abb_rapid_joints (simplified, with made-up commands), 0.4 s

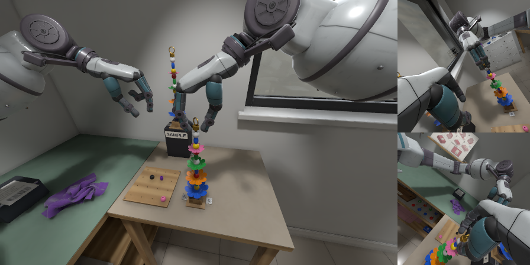R joints 134 35 -70 113 113 -70 -12, 566 73 1116, 3 5 -100, -8 100 5, 20, tips 21 38 153, 34 78 155, 9 78 155. L joints 112 71 -48 111 122 -71 -28, 635 267 1122, 11 -26 -96, -33 90 -28, 13, tips 21 -34 153, 23 -82 155, 8 -54 93. Torso joints 296. Base. Head 10 30. Camera 262 15 1270, 85 15 -50, 17 -99 0
T_ROB_R: MoveAbsJ [133.9,34.7,-70.1,113.0,113.5,-70.2,-12.4], v10, fine, tool0;
T_ROB_R: g_MoveTo 19.6;
T_ROB_R: Set_thumb [21.2,37.9,153.2];
T_ROB_R: Set_index [33.7,78.0,154.6];
T_ROB_R: Set_middle [9.0,77.8,154.7];
T_ROB_L: MoveAbsJ [111.9,71.1,-47.6,110.7,121.7,-71.4,-27.8], v10, fine, tool0;
T_ROB_L: g_MoveTo 13.4;
T_ROB_L: Set_thumb [21.1,-34.0,153.3];
T_ROB_L: Set_index [23.3,-81.5,154.8];
T_ROB_L: Set_middle [8.3,-54.1,92.8];
Set_torso [295.6];
Set_base [0.0,0.0,0.0];
Set_head [9.8,29.9];

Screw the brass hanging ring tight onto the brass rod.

T_ROB_R: MoveAbsJ [127.8,21.8,-64.7,96.0,132.1,-96.6,-57.4], v200, fine, tool0;
T_ROB_R: g_MoveTo 7.3;
T_ROB_R: Set_thumb [21.3,44.4,153.2];
T_ROB_R: Set_index [33.8,71.4,154.7];
T_ROB_R: Set_middle [9.0,70.4,154.8];
T_ROB_L: MoveAbsJ [111.7,71.2,-47.5,110.8,121.9,-71.3,-27.9], v10, fine, tool0;
T_ROB_L: g_MoveTo 13.5;
T_ROB_L: Set_thumb [21.2,-33.5,153.3];
T_ROB_L: Set_index [23.2,-81.3,154.8];
T_ROB_L: Set_middle [8.3,-54.2,93.0];
Set_base [0.0,-0.1,0.0];
